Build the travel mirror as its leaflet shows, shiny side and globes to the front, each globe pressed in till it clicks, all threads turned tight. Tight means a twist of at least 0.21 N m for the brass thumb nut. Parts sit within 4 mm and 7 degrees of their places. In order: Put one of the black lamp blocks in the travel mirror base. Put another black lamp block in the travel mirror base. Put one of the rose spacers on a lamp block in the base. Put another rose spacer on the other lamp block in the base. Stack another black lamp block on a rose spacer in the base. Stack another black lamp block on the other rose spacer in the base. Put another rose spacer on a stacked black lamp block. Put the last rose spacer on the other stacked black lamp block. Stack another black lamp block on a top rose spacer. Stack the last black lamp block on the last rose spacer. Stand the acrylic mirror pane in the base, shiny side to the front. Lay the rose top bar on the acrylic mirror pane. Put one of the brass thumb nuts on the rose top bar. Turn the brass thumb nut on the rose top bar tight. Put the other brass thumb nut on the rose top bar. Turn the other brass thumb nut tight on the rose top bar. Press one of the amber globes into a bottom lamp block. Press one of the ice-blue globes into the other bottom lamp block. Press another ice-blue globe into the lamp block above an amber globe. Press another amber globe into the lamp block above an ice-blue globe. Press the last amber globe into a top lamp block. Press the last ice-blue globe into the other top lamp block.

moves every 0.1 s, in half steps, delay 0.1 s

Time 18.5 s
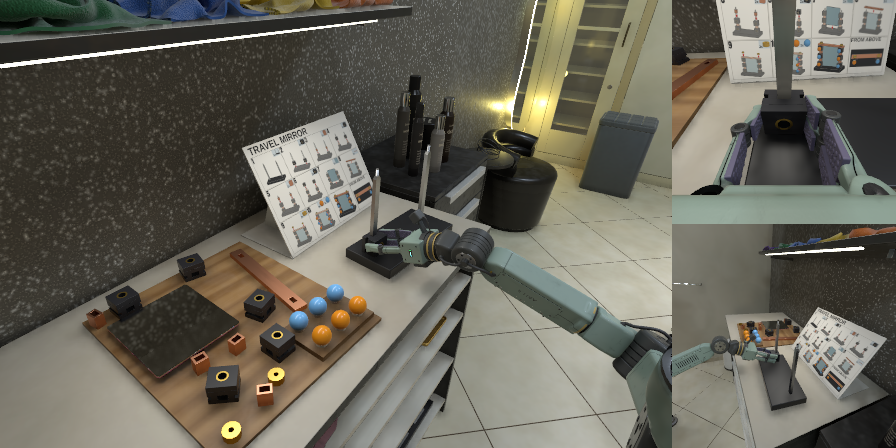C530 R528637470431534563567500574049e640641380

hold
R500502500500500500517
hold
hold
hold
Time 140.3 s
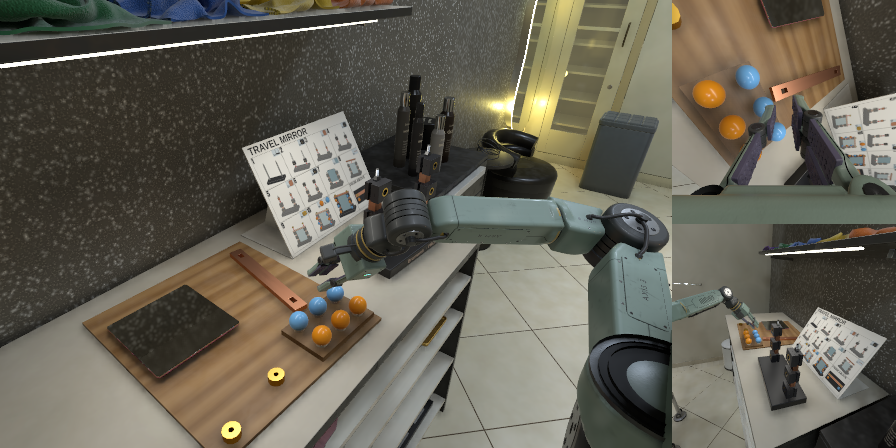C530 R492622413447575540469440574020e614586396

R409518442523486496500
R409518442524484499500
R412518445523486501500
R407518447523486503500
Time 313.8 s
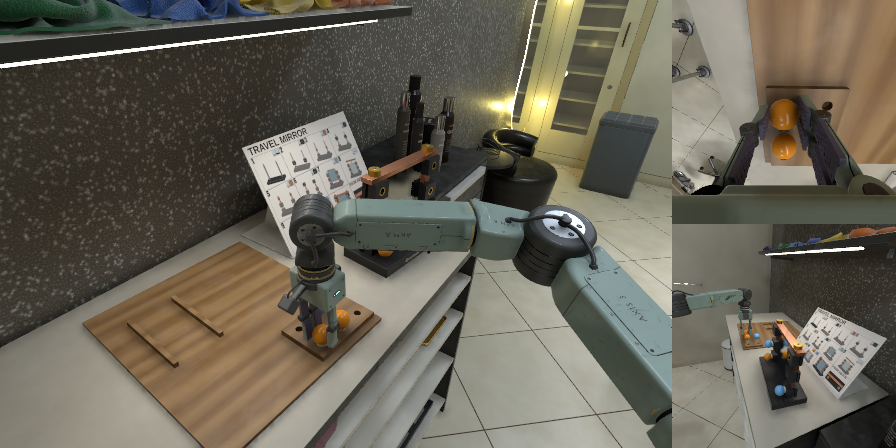C530 R494637397505600506423500563035e581581382

R521432523487502510500
R534442540479504515500
R544454552475504520500
R548464556473504524500
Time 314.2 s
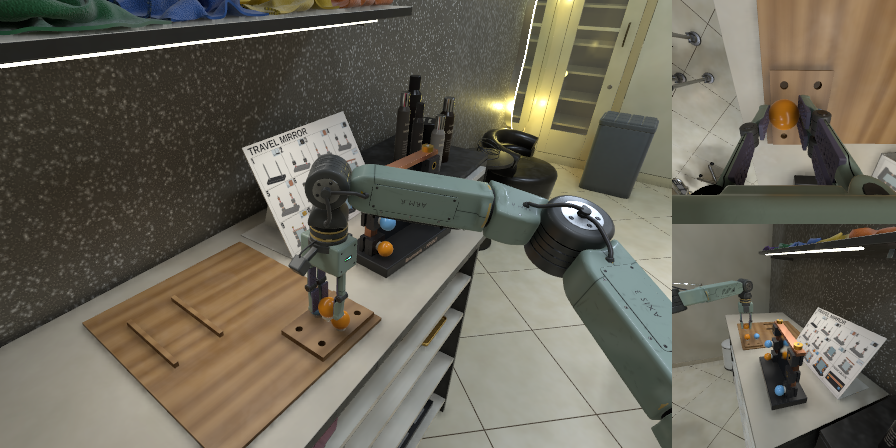C530 R498624401498600498424500565035e586577383

R549466554475506524500
R547470554477508525500
R545472555478510528500
R545476555480512529500
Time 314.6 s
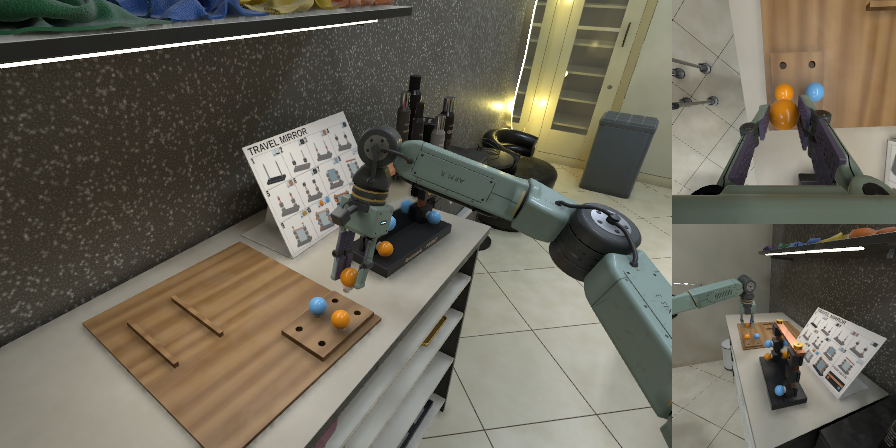C530 R509616414479596480427499568035e598582385

R547478556480512529500
R547480556482514527500
R543482554484516528500
R544484552487518527500
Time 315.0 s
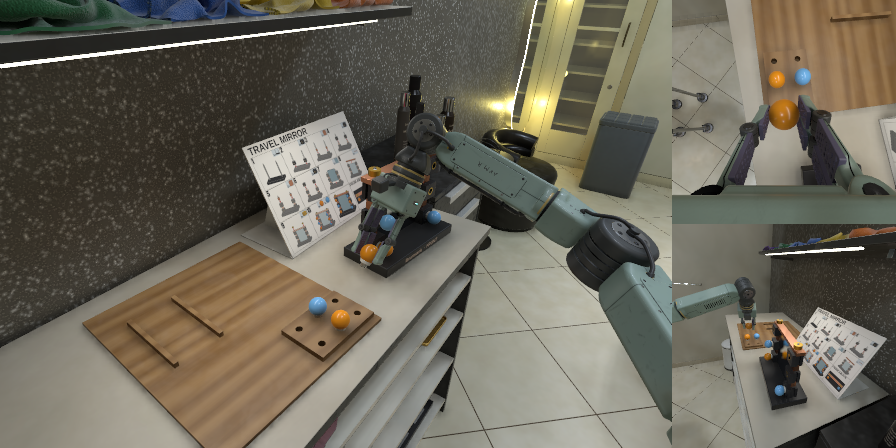C530 R519611426457585469434494575035e607588386

R544486552489518528500
R544488552491520529500
R543490554491522527500
R543492554491522527500
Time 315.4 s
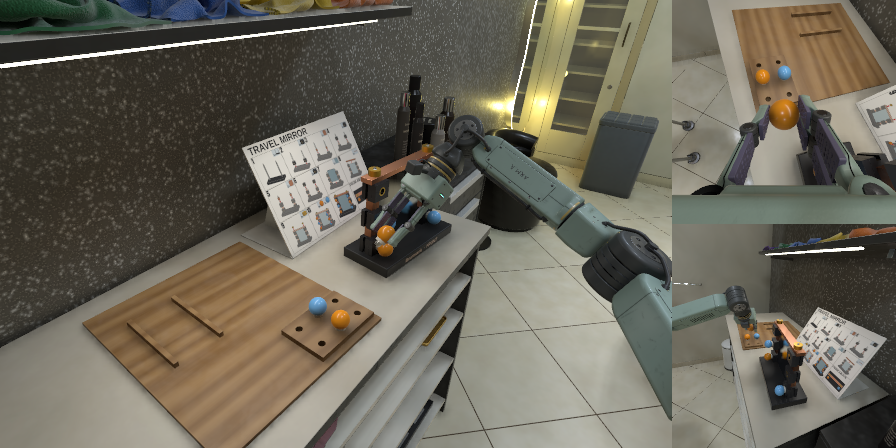C530 R529608438435570469448488584035e616595386

R542494551491522527500
R544496552494526526500
R542498551497526524500
R542500551497526524500
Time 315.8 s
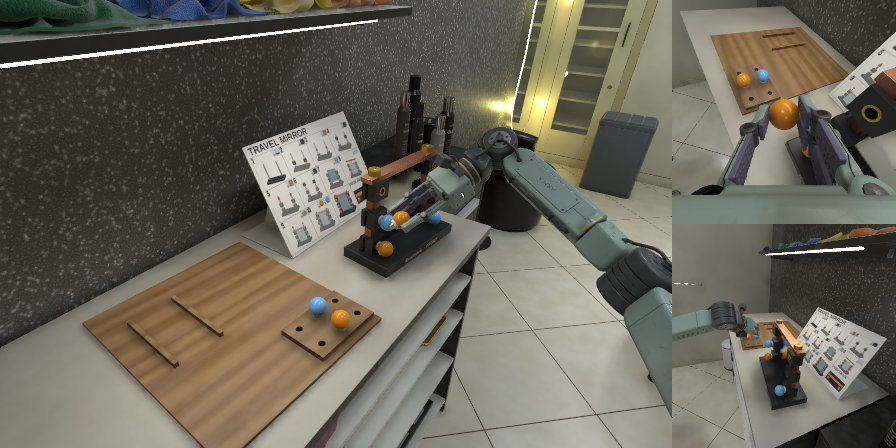C530 R539606449418554479466485593035e624602384

R541502553495528524500
R543504554495530522500
R544506552498530521500
R542508550499530519500
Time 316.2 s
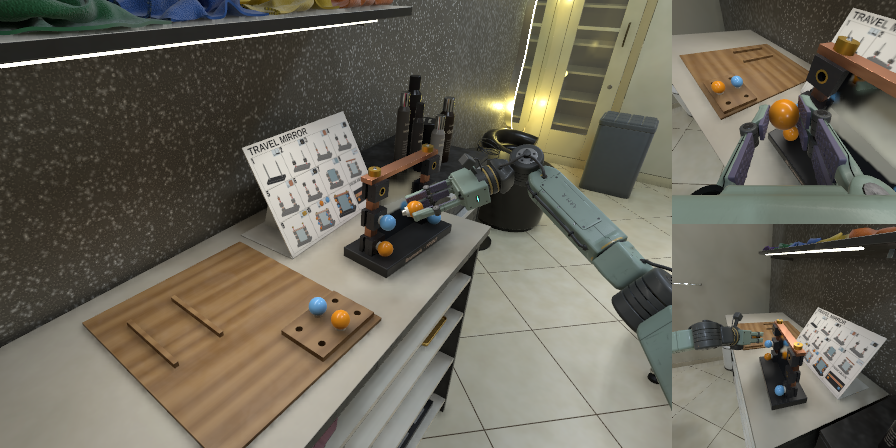C530 R548606461407538496489484598035e631610381

R542510551497532518500
R542512551497534518500
R542514551498534516500
R542514551498532514500
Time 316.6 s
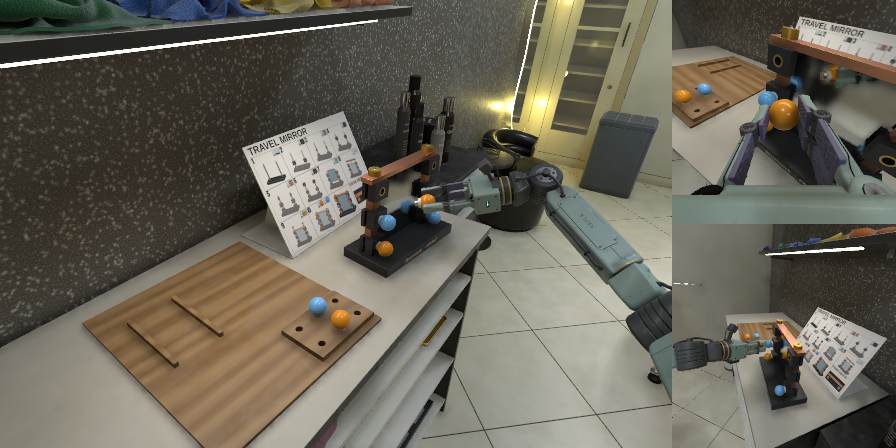C530 R557609472405525518515486598035e638619377

R542516550498532514500
R544518550497536514500
R541520549497534514500
R544524550497536512500
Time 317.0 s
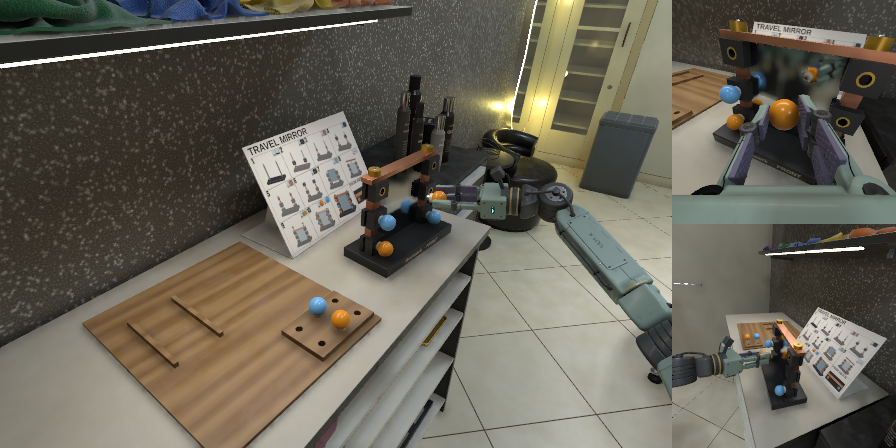C530 R566612483410515541540491591035e642626373

R540526551496534509500e514516486
R531526551494532509500
R519524553495528507500
R502518544498518504500
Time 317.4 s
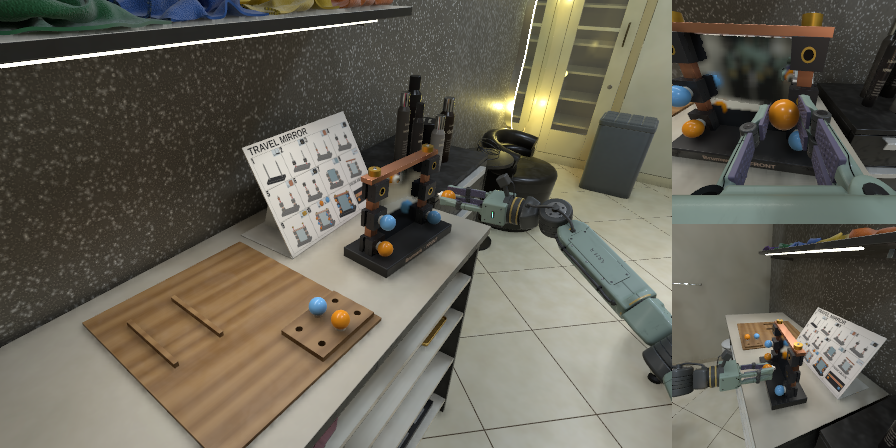C530 R575617495422510562562498578035e644631371

R488510530499508502500
R489504517
R496500505500502500500
R500500500
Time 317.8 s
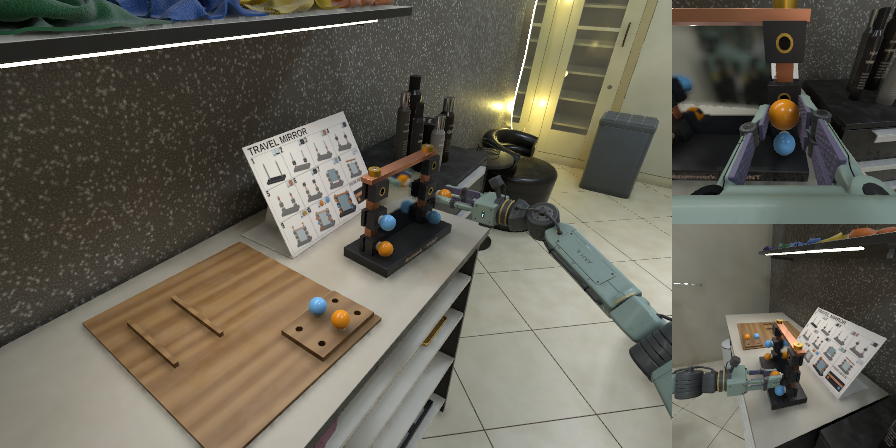C530 R574620502427509568568500573035e640630373

hold
hold
hold
R497500501
R491498505
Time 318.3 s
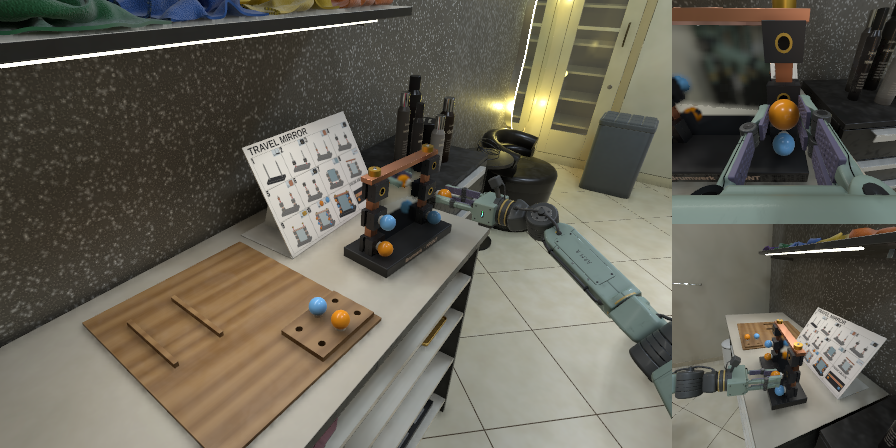C530 R574620502428509569569500572035e640630373

R478498517
R467500528
R477502519
R489502506
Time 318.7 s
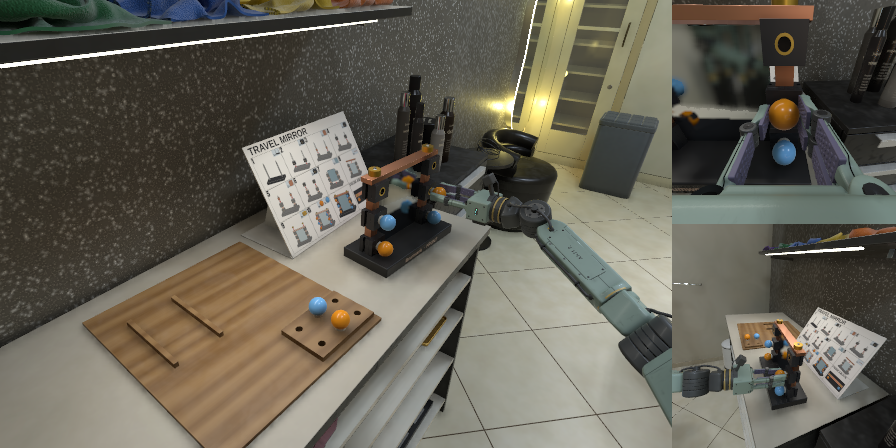C530 R570620505427509568569500573035e635629376

hold
hold
R497500501
R502500496
hold
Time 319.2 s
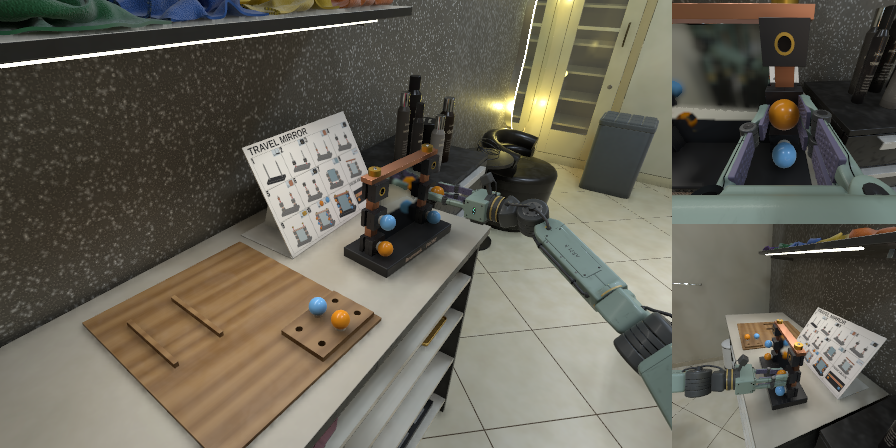C530 R570620505427509568568500573035e634628377

R502500496
hold
hold
R502500496500500500513
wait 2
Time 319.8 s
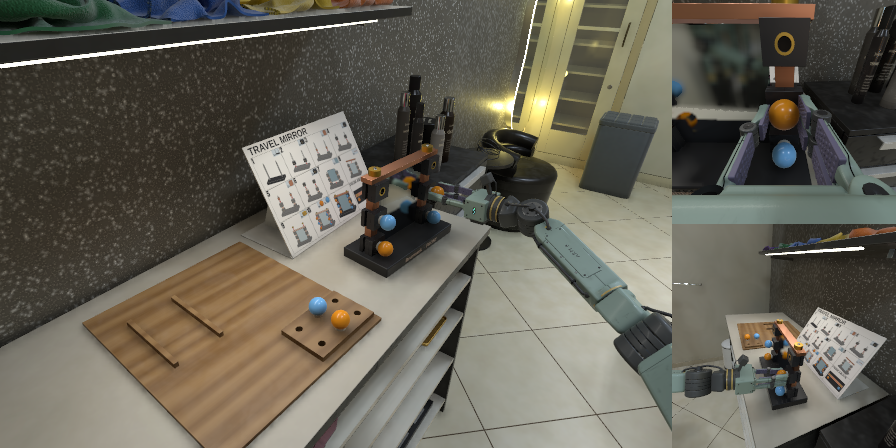C530 R570620505427509568568500573035e635628377

hold
hold
hold
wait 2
R518498483
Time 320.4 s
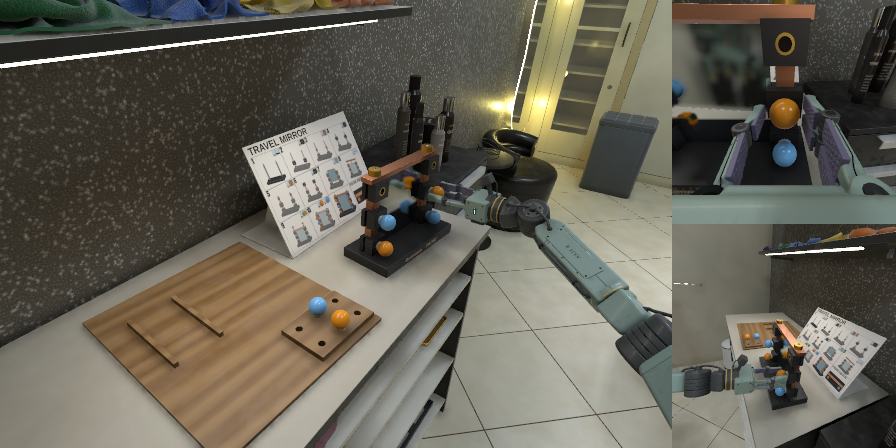C530 R570620505427509568569500573048e635629376

R532496463500498500506
R531496444496490500500
R516496429492478499500
R495498427488470497500
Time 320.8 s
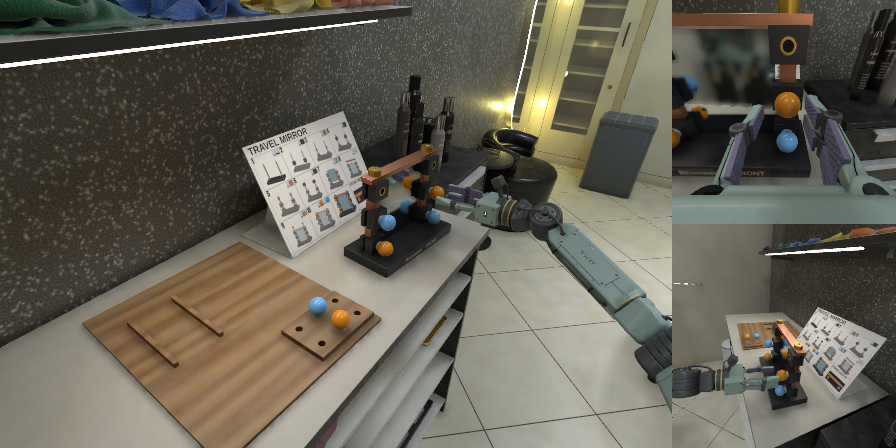C530 R575619498426509566566501575054e643631371

R478498431484466496500
R469498433483464493500
R470500436481466492500
R467500437480468490500
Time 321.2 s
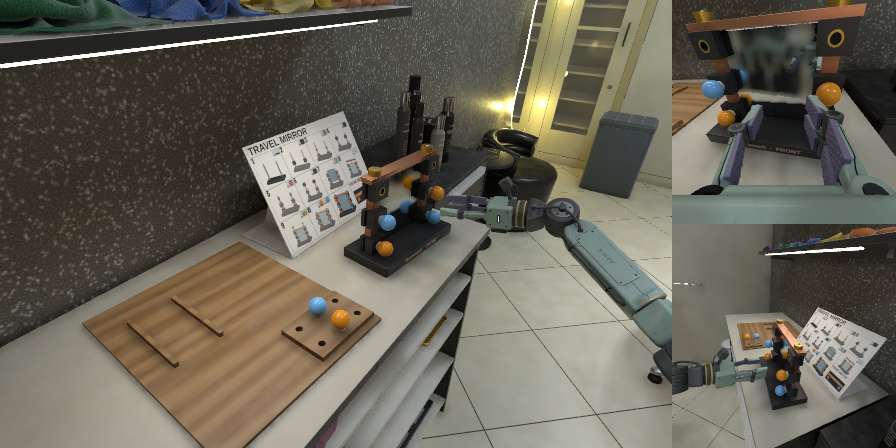C530 R572619482413518546548508588054e648629369

R465498438479468487500
R463498442480470485500
R462500444479472483500
R461500443478474480500
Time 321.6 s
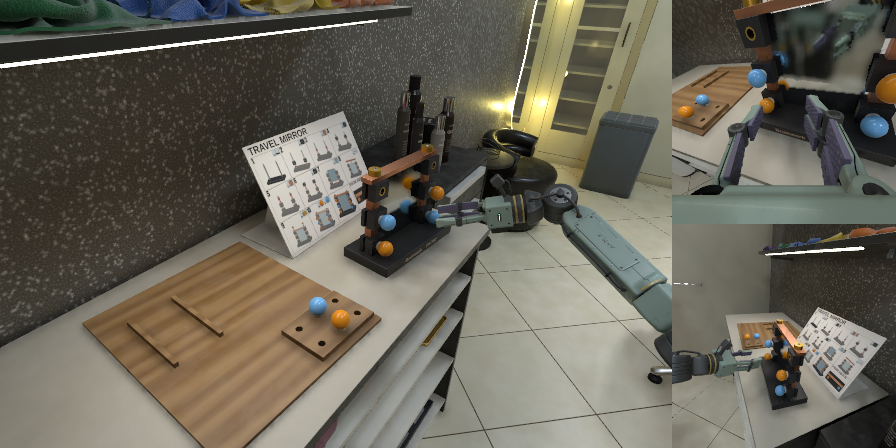C530 R565619469407531522528518594054e647622372

R462500444479476478500
R462500446479478477500
R461500447480480475500
R458502449481482473500
